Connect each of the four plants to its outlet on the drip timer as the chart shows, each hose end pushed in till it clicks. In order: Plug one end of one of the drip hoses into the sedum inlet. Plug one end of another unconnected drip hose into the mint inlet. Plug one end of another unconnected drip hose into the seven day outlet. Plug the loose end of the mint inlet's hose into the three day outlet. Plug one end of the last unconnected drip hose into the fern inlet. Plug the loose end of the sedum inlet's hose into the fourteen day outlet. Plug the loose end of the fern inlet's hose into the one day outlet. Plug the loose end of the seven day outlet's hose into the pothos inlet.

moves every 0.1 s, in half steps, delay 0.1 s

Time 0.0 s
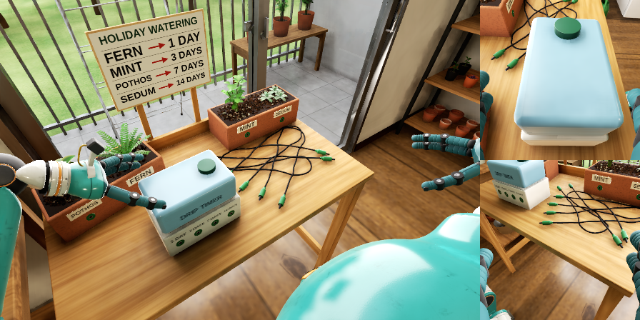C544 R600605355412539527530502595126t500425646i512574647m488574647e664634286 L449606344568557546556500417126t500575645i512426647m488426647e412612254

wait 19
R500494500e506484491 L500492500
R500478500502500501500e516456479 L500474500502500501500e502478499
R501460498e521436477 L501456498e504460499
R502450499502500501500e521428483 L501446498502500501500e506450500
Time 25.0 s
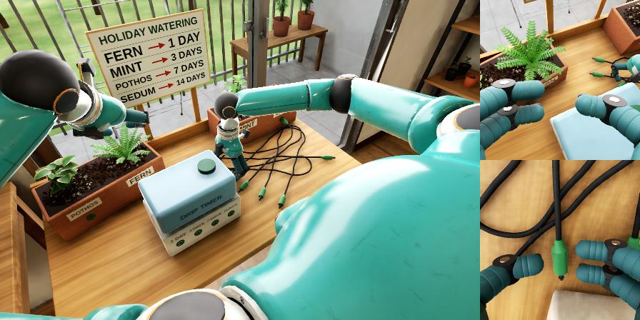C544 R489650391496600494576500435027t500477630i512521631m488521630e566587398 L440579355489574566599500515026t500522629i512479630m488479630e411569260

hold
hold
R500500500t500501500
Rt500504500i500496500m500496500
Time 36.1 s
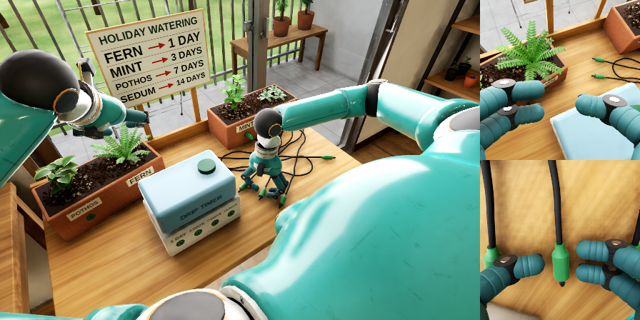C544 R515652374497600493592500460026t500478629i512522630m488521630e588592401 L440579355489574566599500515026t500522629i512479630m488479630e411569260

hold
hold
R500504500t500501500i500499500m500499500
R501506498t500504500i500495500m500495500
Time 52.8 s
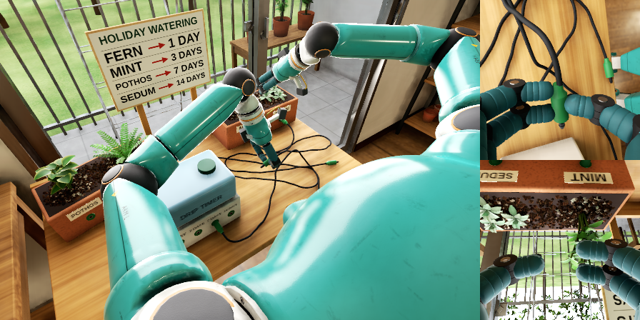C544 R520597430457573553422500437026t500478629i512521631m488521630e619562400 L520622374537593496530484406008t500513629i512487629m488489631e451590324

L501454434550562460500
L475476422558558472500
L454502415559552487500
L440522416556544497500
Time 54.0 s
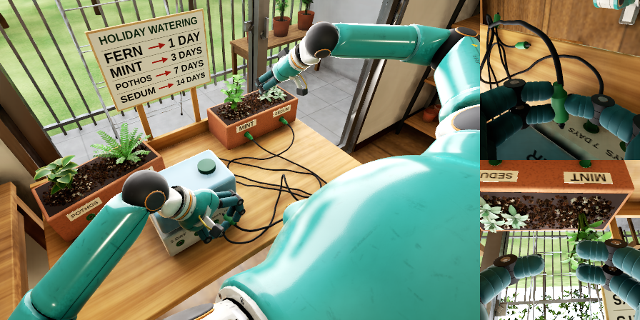C544 R520597430457573553422500437026t500478629i512521631m488521630e619562400 L493631331553580528438560449008t500513629i512487629m488489631e423610256

L452554478520514519500
L465544492512508511500
L480526499
hold
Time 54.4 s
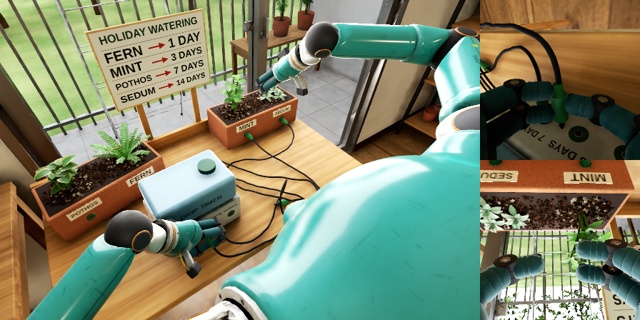C544 R520597430457573553422500437026t500478629i512521631m488521630e619562400 L482643326545582536425557466008t500513629i512487629m488489631e423607239

hold
L500500500
hold
hold
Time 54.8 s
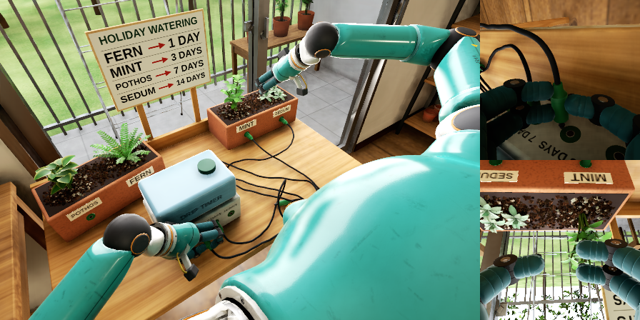C544 R520597430457573553422500437026t500478629i512521631m488521630e619562400 L481644326545582536425556466008t500513629i512487629m488489631e423607238

R485500484500492502500
R469502466500484502500
R455504448501480502500
R443504435501478504500
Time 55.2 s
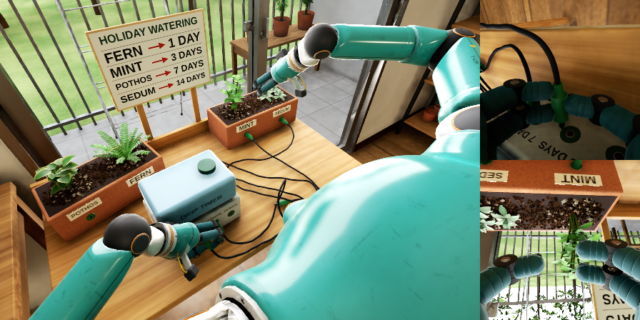C544 R517597428454573551425499434026t500478629i512521631m488521630e618563400 L481644326545582536425556466008t500513629i512487629m488489631e423607238

R435506425499476504500
R432506422501474502500
R430506420501472502500
R430510420501472502500
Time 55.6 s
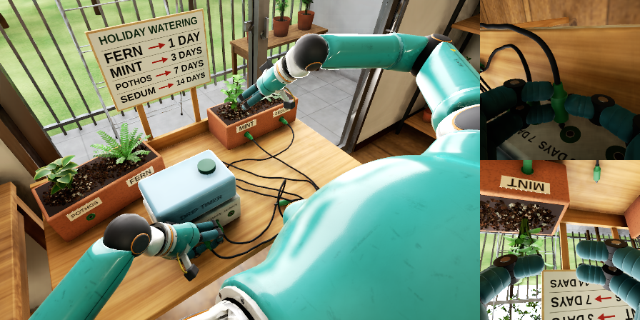C544 R505598413445572543437498422026t500478629i512521631m488521630e608567403 L481644326545582536425556466008t500513629i512487629m488489631e423607238

R430510420500472502500
R428508422500472500500
R430510422500472500500e425510503
R430510420502474500500e424508499
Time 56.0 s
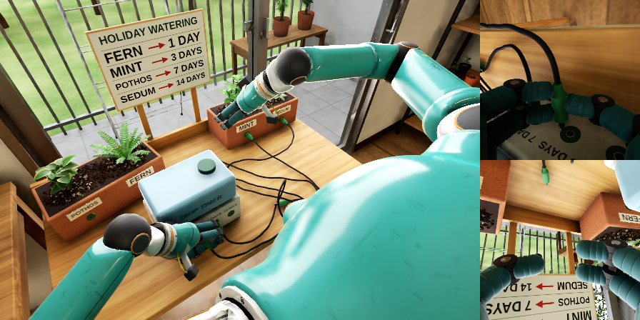C544 R490600395436571531455498411026t500478629i512521631m488521630e593572405 L481644326545582536425556466008t500513629i512487629m488489631e423607238

R432510420500474498500
R433510419500476498500
R438514422500478500500
R447514428500482500500
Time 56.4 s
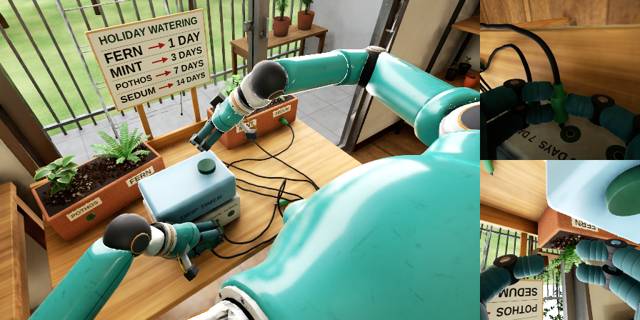C544 R473602375432571517475500403026t500478629i512521631m488521630e576573403 L481644326545582536425556466008t500513629i512487629m488489631e423607238

R458514441498486500500
R471516458500492500500
R485512478500496500500
R496504493
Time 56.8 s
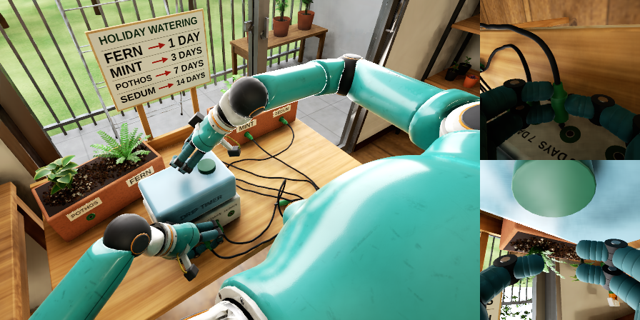C544 R464605363431572510485500401026t500478629i512521631m488521630e564576400 L481644326545582536425556466008t500513629i512487629m488489631e423607238

hold
hold
R500510500 L492498500
R500520500 L483498502499498498500
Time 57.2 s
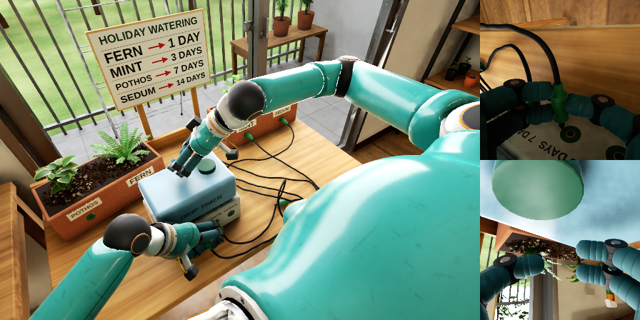C544 R463606361431572510486500401026t500478629i512521631m488521630e563576399 L481644326545582536425556466008t500513629i512487629m488489631e423607238

R500522500 L488502509
R500516500 L495506513
R500512500 L497506514
R502512500 L493502511
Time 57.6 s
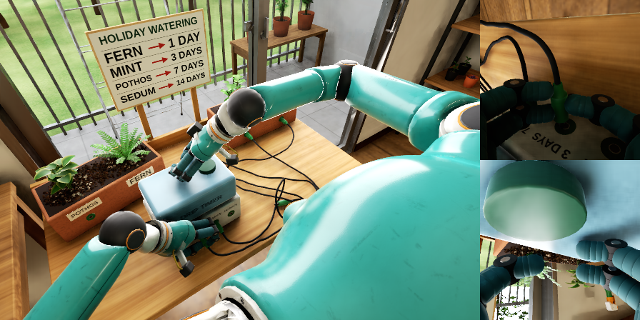C544 R463610361431572509486500401026t500478629i512521631m488521630e563579399 L479645328545582536426557465008t500513629i512487629m488489631e423607239

Lt500485490i500512494m500514492
hold
hold
L488500518500498500500
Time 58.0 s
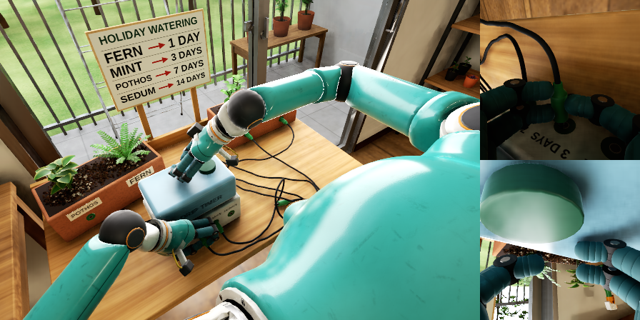C544 R463610361431571509486499401026t500478629i512520629m488521630e563579399 L478645328545582536426557465008t500512629i512487630m488489631e423607239

R501512502i500502502 L481498526
L481496528
Ri500502503 L484496523502498500500
Ri500503503 L493496511
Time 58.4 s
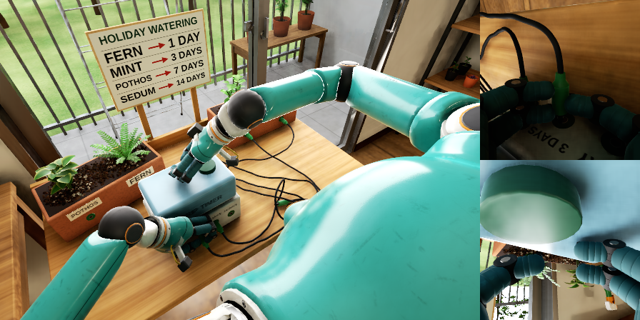C544 R463610360431571509486499401025t500478629i512520629m488521630e563579399 L477645330545582535426557464007t500513629i512488630m488489630e423607241

Ri500503504 L502496499
Ri500504504 L503498495
hold
Ri500504504
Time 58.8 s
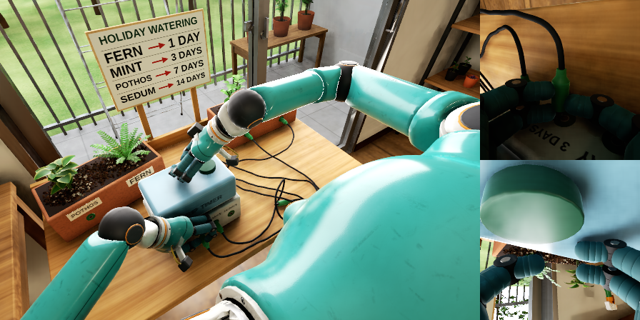C544 R463610361431571509486499401025t500478629i512520629m488521630e563579399 L477645330545581537426557464007t500512629i512488630m488489631e423607241

hold
Ri500504505 L500498502
L497500503
L497500505
Ri500505505
hold
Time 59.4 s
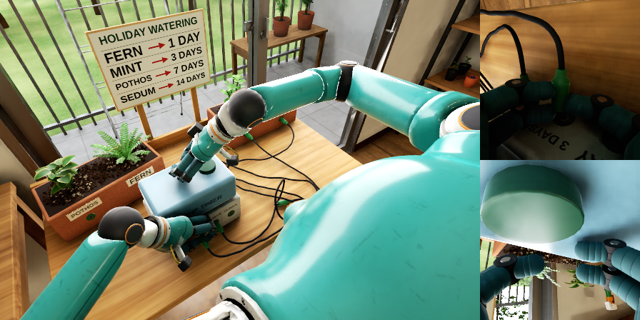C544 R463610361431572509486499401025t500478629i512520630m488521630e563579399 L477645331545581537426557464007t500512629i512488630m488489631e423607241

hold
Lt500493496i500506497m500508496
Ri500506505 Lt500499500i500501500m500501500
L500500502t500502500i500498500m500499500
Lt500503500i500497500m500497500
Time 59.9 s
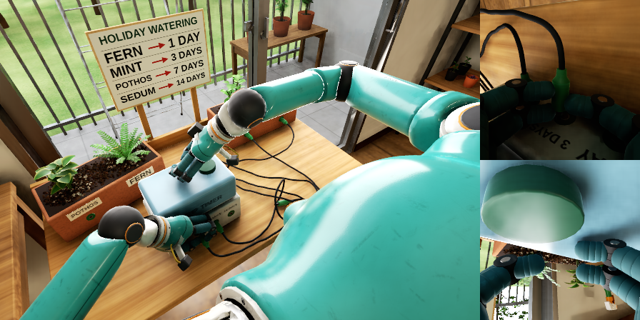C544 R463610361431572509486499401026t500478629i512520630m488521630e563579399 L477645331545581536426557464008t500513629i512487630m488489631e423607241

Lt500504499i500496499m500496499
Ri500507505 Lt500508500i500492500m500491500
Li500494500
Lm500494500
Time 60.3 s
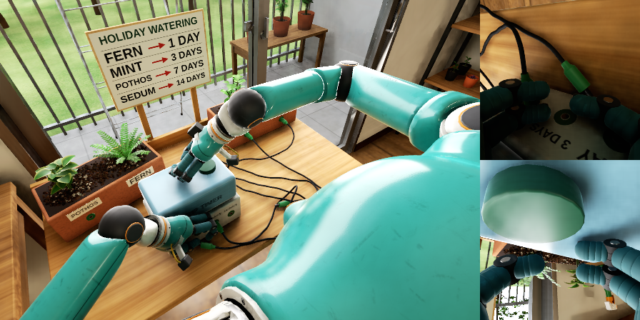C544 R463610361431572509486499401026t500478629i512520630m488521630e564579399 L477645331545582536426557464019t500519629i512482630m488483631e423607241

Ri500507506
hold
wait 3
L500500498
L501500496
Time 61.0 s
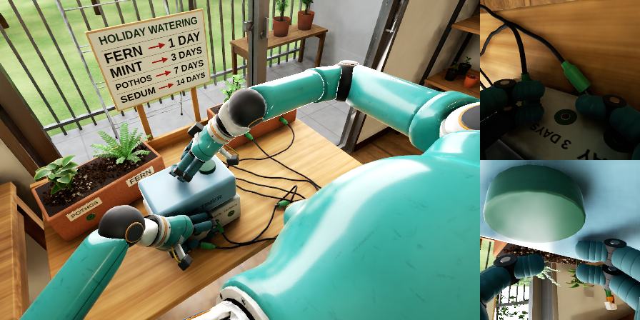C544 R463610361431572509487499401026t500478629i512521631m488521630e564579399 L477645331545581536426557464026t500522629i512479630m488479631e423607241

Ri500508505 L504500493
L504500493
hold
hold
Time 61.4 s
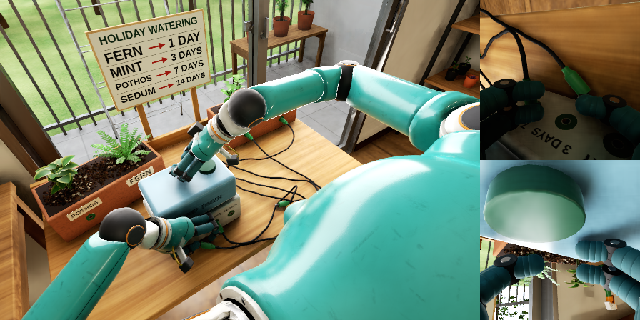C544 R463610361431572509487499401026t500478629i512521631m488521630e564579399 L478645330545581536426557464026t500522629i512479630m488479631e423607240

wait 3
L498502501
hold
hold
Ri500508505
hold
L498500500t500504500i500496500m500497499
L497496495500498502500t500512502i500488502m500488501
L496490489497496503500t500515507i500480513m500480512
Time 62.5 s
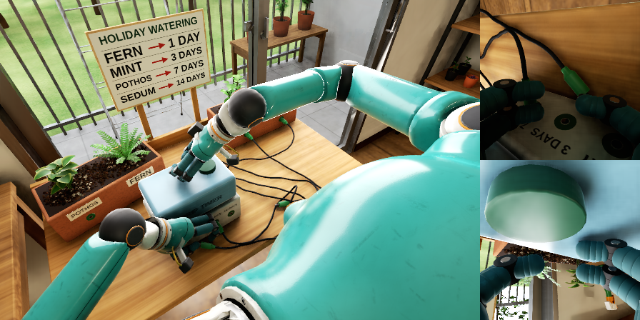C544 R463610361431572509486499401026t500478629i512521631m488521630e564579399 L478645330545581536426557464026t500522629i512479630m488479631e423607240

L497488487493494504500t500524516i500475516m500475516
L498490489490490508500t500520514
L496492491487488511500i500489505m500489505
L496494491485486513500
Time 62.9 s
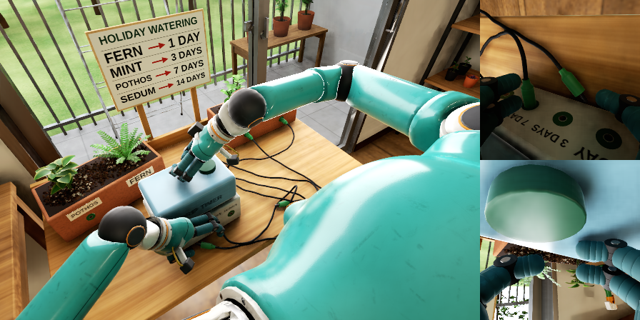C544 R463610361431572509486499401026t500478629i512521631m488521630e564579399 L477643327540585535426552458076t500546643i512453645m488453645e422605240

L498496489484484515500
L498498489482482514500
L498498491480482516500
L497500493479480518500
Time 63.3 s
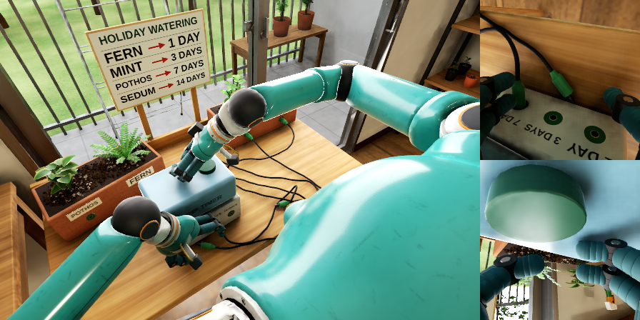C544 R463610361431572509486499401026t500478629i512521631m488521630e564579399 L477642325528591530426540446085t500551646i512450646m488450646e420604247

L497502493479480518500
L498504491479480518500
L497504493482482516500
L497506493482484516500e504496554
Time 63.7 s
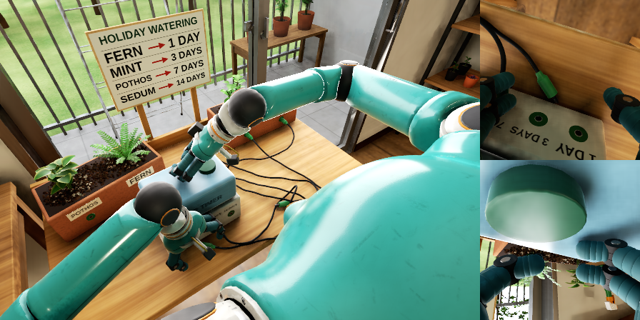C544 R463610361431572509486499401026t500478629i512521631m488521630e564579399 L476642323510598517433519428085t500551646i512450646m488449646e420605260

L497508493484484515500e498482551
L497510495487486513500e494476542
L497508497490492506500
hold
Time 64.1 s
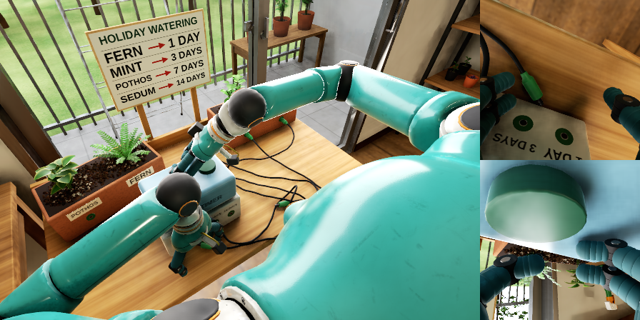C544 R463610361431572509486499401026t500478629i512521631m488521630e564579399 L475644321498600506441503419085t500551646i512450646m488449646e420602271

hold
L500500500500500500500
hold
hold
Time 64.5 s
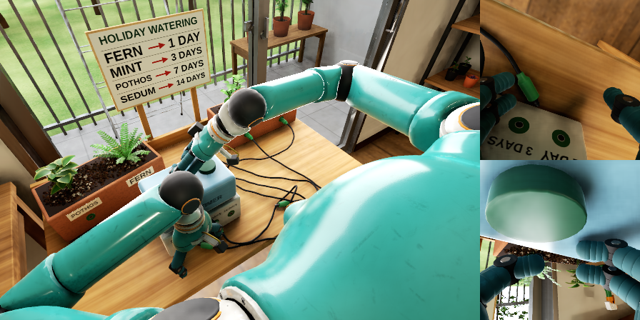C544 R463610361431572509486499401026t500478629i512521631m488521630e564579399 L475644321497600504442501419085t500551646i512450646m488449646e420602272

L499510504e498498501
L501522506e498496501
L501524506e498494501
L499518504e496492499
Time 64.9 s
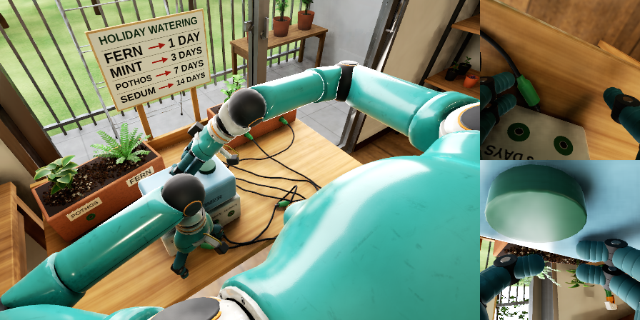C544 R463610361431572509486499401026t500478629i512521631m488521630e564579399 L475647321497600504442501419085t500551646i512450646m488449646e420602272

L498512500
hold
hold
hold
L500502500499500504500t500490495i500509497m500509497
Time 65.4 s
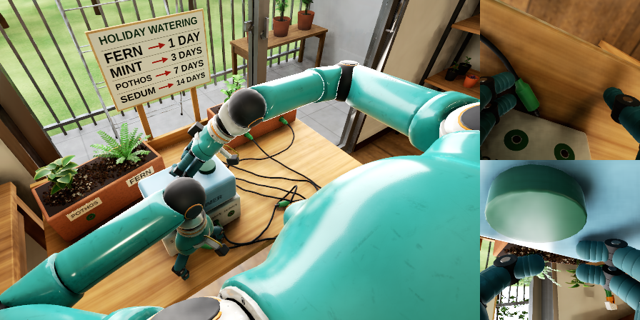C544 R463610361431572509486499401026t500478629i512521630m488521630e564579399 L475649321497600504442502419085t500551646i512450646m488449646e420601272

L498504500501500506500t500486490i500513492m500513492
Lt500488490i500513490m500513490
L498504500t500490489i500513487m500513487
L498506500t500491492i500511491m500511491
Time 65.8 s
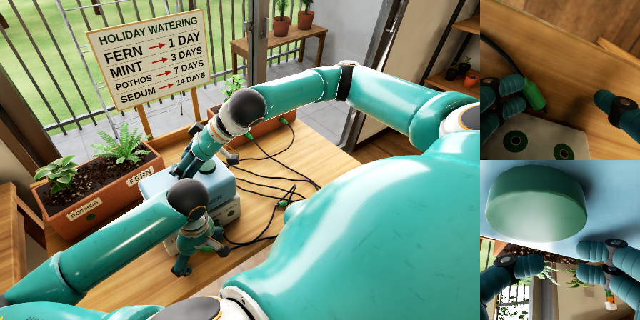C544 R463610361431572509486499401026t500478629i512521630m488521630e564579399 L475649321494600504442500419060t500539638i512462640m488462640e420601273

Li500510494m500511494
L496506499t500496497i500509498m500510498
L496508499t500497499i500506499m500505499
Ri500507505 L498510500t500497500i500505500m500504500
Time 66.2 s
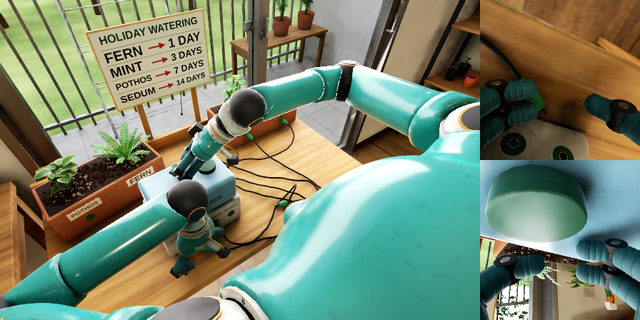C544 R463610361431572509486499401026t500478629i512521630m488521630e564579399 L475650321494600504442500419038t500529630i512474631m488475631e420601272

L498510500t500494500
L498510500t500496500i500501500m500501500
L496508499t500493498i500502499m500503499
L496510499t500491496i500506497m500506498
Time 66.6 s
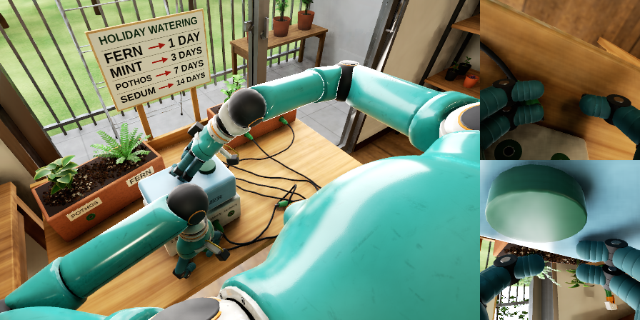C544 R463610361431572509486499401026t500478629i512521630m488521630e564579399 L474652321495600504442500419030t500525629i512479631m488478630e420602271

L496510499t500491496i500507497
Lt500494498i500505498
L496506499t500505503i500496502m500494504
Lm500492505
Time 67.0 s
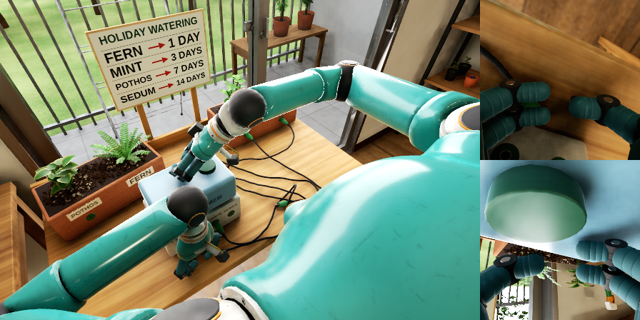C544 R463610361431572509486499401026t500478629i512521630m488521630e564579399 L474653321495600505442501419014t500516626i512485628m488485627e420602270

L496506499m500491506
Lm500491506
Lm500492506
L498508500m500492506
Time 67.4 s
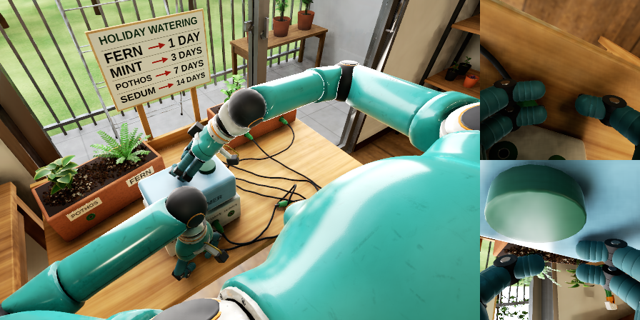C544 R463610361431571509486499401026t500478629i512521630m488521630e564579399 L474652321494600505442501419024t500522629i512480630m488481628e420602270

L496508499m500492506
Lm500491506
hold
hold
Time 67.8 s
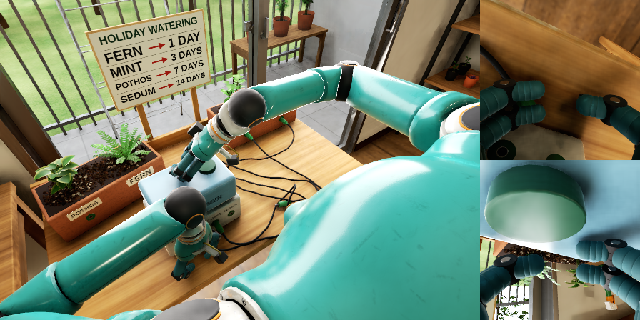C544 R463610361431571509486499401026t500478629i512521630m488521630e564579399 L473652320495600506442501419026t500522629i512479630m488480630e420602269

L500498500t500508500i500491500m500482504
L500486500t500513504i500483508m500469510
L500480502t500516512i500482514m500466514
L500478502t500516515i500488513m500488511
L498480501m500500507
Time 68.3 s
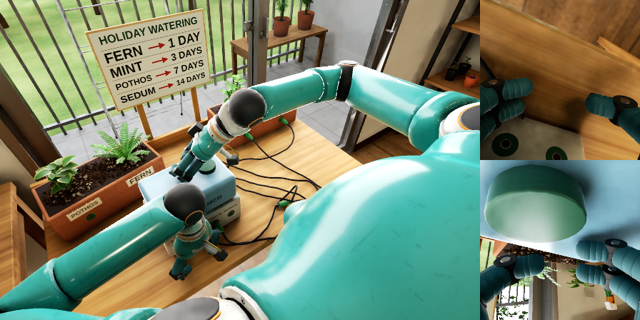C544 R463610361431572509486499401026t500478629i512521630m488521630e564579399 L474650320495600505442501419057t500534634i512465638m488454640e419601270

L498482501i500495504m500505504
L498486500m500505501
L500490500m500504500
L500492502t500501500m500503499e496488507
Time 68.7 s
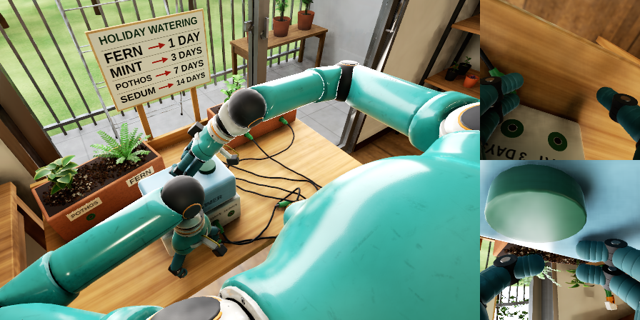C544 R463610361431572509486499401026t500478629i512521630m488521630e564579399 L473646320495600504442500419073t500545646i512457646m488453648e419599272

Lt500501500e494482507
L498498500
Le495482505
hold
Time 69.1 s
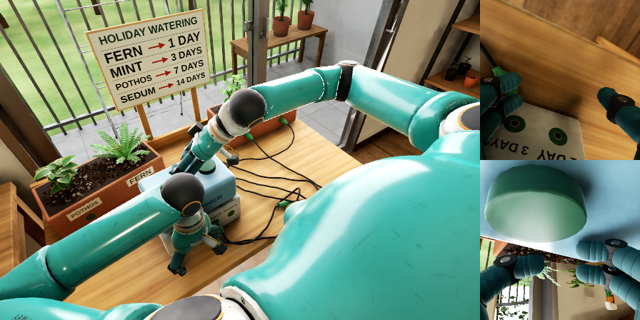C544 R463610361431572509486499401026t500478629i512521630m488521630e564579399 L473644320494600504442500419072t500545645i512456646m488456647e418596273

hold
hold
L500486502498502500500t500494493i500509489m500508489
L503472503499504498500t500489488i500512484m500512484
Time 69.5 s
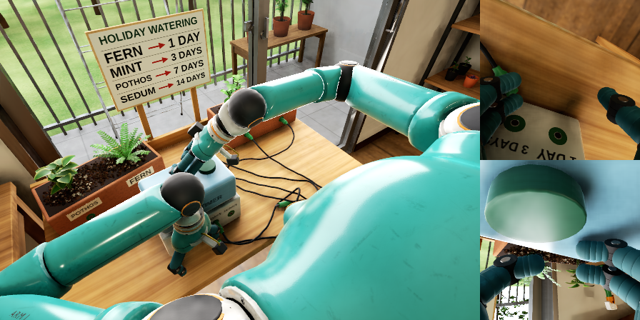C544 R463610361431572509486499401026t500478629i512521630m488521630e563579399 L473644320494600504442500419073t500545645i512456646m488456647e417594273

L514468509499506496500t500488486i500511486m500511486
L523470516501508496500t500490489i500510492m500510492
L535478525503512497500t500494494i500511497m500510497e512492546
L543490528503514497500t500497498i500506499m500506499e514482555
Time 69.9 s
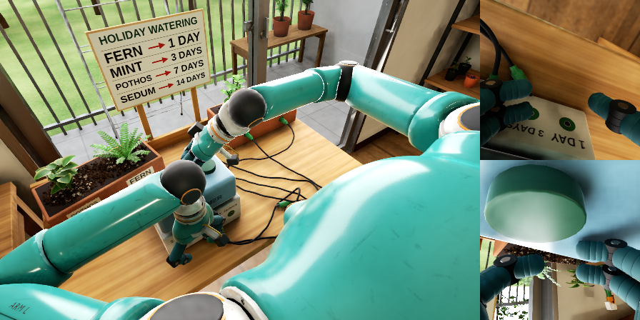C544 R463610361431572509486499401026t500478629i512521630m488521630e564579399 L476639322496600504439501421048t500534633i512468632m488469632e418592278

L544504531503512497500t500498500i500505500m500505500e518492554
L543516528503510497500t500495500i500503500m500504500
L534522522503506497500i500501500m500501500
Ri500508506 L523524516505502497500t500492498i500503499m500503499
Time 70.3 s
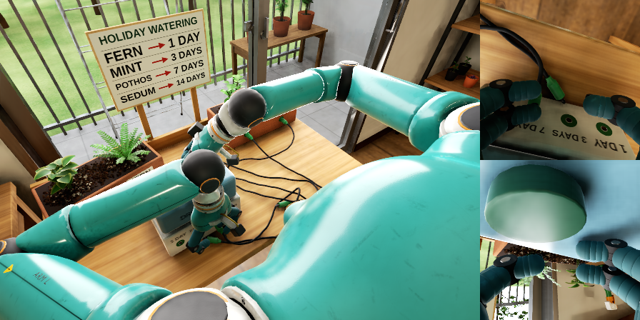C544 R463610361431572509486499401026t500478629i512521630m488521630e564579399 L486638329499600507432504427034t500528629i512477630m488477631e421591289

L512520509t500499500i500501500m500501500
L503514505t500497499i500504499m500505499
L500506502t500500501i500500501m500500501
Lt500498500i500502500m500502500
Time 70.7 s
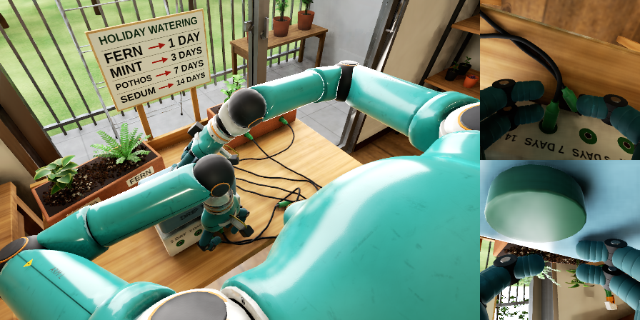C544 R463610361431572509486499401026t500478629i512521631m488521630e564579399 L489642331500600509431506428027t500523629i512479630m488479630e424595291

Lt500500501i500499501m500498501
Lm500499500
L500504502
L500516502498500500500
Ri500508505 L501530502498500501500
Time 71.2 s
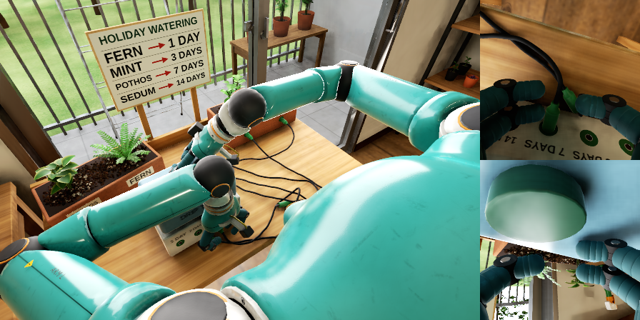C544 R463610361431572509487499401026t500478629i512521631m488521630e564579399 L489643331500600509431507428025t500522629i512479631m488479631e424595291

L497536503
L493532504
L485526505500496500500
L480522508500492500500
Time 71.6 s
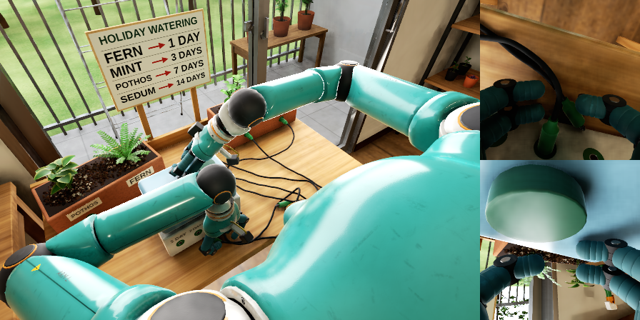C544 R463610361431572509486499401026t500478629i512521631m488521630e564579399 L489650332500600508431505428026t500522629i512479631m488479631e425598290

L484520507498494501500
L493516504
L498510501
hold
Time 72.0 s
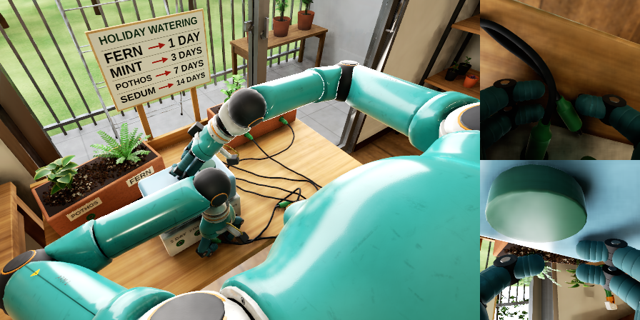C544 R463610361431572509486499401026t500478629i512521631m488521630e564579399 L486653333499600506434504425026t500522629i512479631m488479631e424599288

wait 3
Lt500497500i500504500m500503500
Lt500490500i500505500m500510500
Lt500493500i500505500m500507500
Lt500497500i500505500m500505500
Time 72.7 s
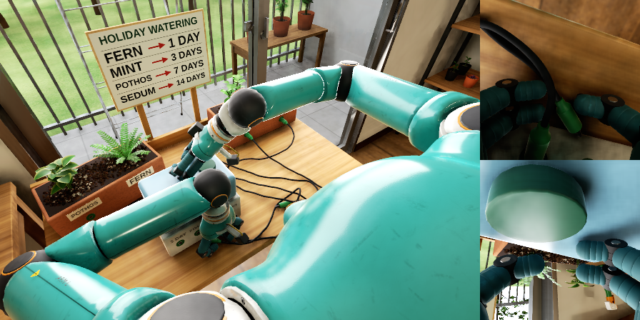C544 R463610361431572509486499401026t500478629i512521631m488521630e564579399 L486654333499600507434504425020t500519629i512482631m488482631e424600288

Lt500504500i500506500m500504500
hold
Lt500498498i500503498m500503499
Ri500507505 Lt500490495i500506496m500506496
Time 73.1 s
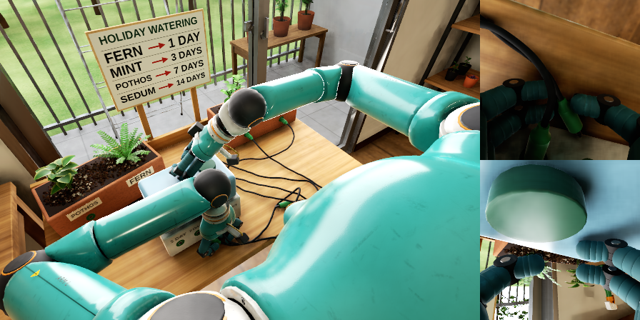C544 R463610361431572509486499401026t500478629i512521631m488521630e564579399 L486654333499600507434504425014t500518630i512486631m488488631e424600288

Lt500486493i500508495m500508495
Li500509495m500508496
Lt500490495i500508496m500507497
Li500507497
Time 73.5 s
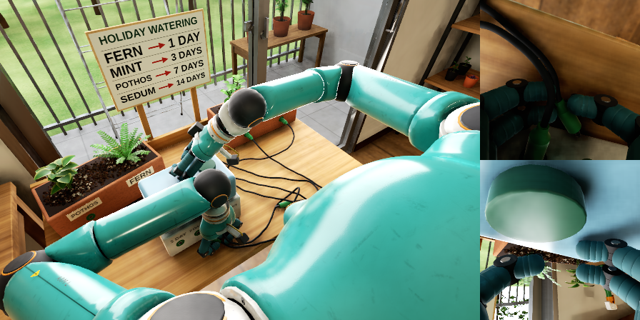C544 R463610361431572509486499401026t500478629i512521631m488521630e564579399 L486654332499600506434504425008t500515629i512489630m488490629e424600288

hold
Lt500492496i500505499m500506498
L498500500i500504499m500505499
L499500496t500494497
